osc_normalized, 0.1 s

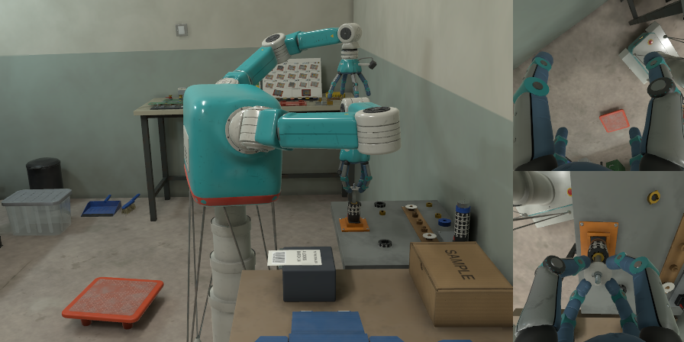R 320 -226 115, 0 -1 -100, 53 -85 0, 30, tips 0 -22 123, 21 0 123, 0 21 123, -22 0 123. L 489 275 295, 0 0 -100, 0 -100 0, 126, tips 0 73 123, 73 0 123, 0 -73 123, -73 0 123. Base. Camera -206 -1588 583, 18 95 -28, 98 -19 -4

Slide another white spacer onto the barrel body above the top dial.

[-0.002, -0.002, -0.025, 0.000, 0.000, 0.000, 0.76, 0.000, 0.000, 0.000, 0.000, 0.000, 0.000, 0.000, 0.000, 0.000, 0.000, 0.000, 0.000, 0.000, 0.000, 0.000, 0.000, 0.000, 0.000, -1.00, 0.000, 0.000, 0.000, 0.000, 0.000, 0.000, 0.000, 0.000, 0.000, 0.000, 0.000, 0.000, 0.000, 0.000, 0.000]
